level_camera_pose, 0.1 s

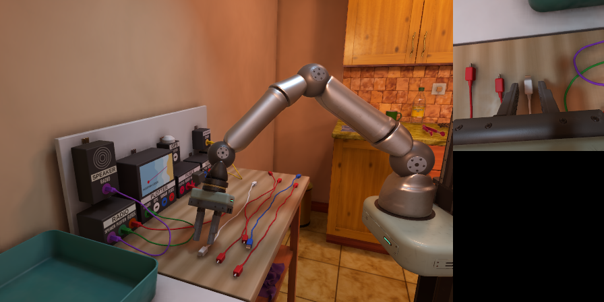R -65 412 669, -21 86 -45, -91 0 43, 31. Base. Camera 454, 0 26 97, 100 1 0
R484603417479586455409500543031 B500500500

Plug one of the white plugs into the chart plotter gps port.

R484608417478587455410500544031
